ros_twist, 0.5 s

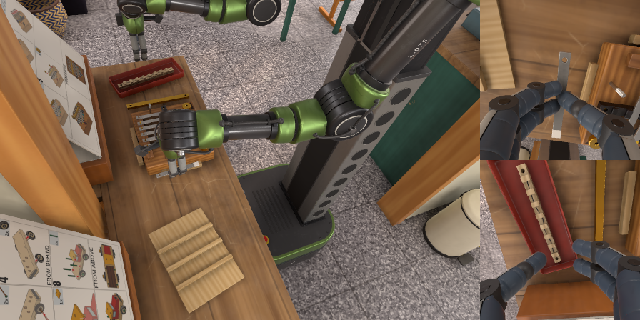R 527 -344 147, 0 0 -100, -1 100 0, 28, tips 0 -23 145, 12 22 147, -12 22 147. L 528 88 106, -1 1 -100, 7 -100 -1, 0, tips 0 6 145, 12 -6 146, -12 -6 147. Base. Camera 618 556 808, -30 -51 -81, -92 36 12

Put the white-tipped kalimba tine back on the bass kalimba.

right_twist: {linear: {x: 0.000, y: -0.001, z: 0.000}, angular: {x: 0.00, y: 0.00, z: 0.00}}
right_gripper: {position: 0.028}
right_thumb: {thumb_x: 0.000, thumb_y: 0.000, thumb_z: 0.000}
right_index: {index_x: 0.000, index_y: 0.000, index_z: 0.000}
right_middle: {middle_x: 0.000, middle_y: 0.000, middle_z: 0.000}
left_twist: {linear: {x: 0.010, y: -0.151, z: -0.018}, angular: {x: 0.00, y: 0.00, z: -0.07}}
left_gripper: {position: 0.000}
left_thumb: {thumb_x: 0.000, thumb_y: 0.000, thumb_z: 0.000}
left_index: {index_x: 0.000, index_y: 0.000, index_z: 0.000}
left_middle: {middle_x: 0.000, middle_y: 0.000, middle_z: 0.000}
cmd_vel: {linear: {x: 0.000, y: 0.000}, angular: {z: 0.000}}
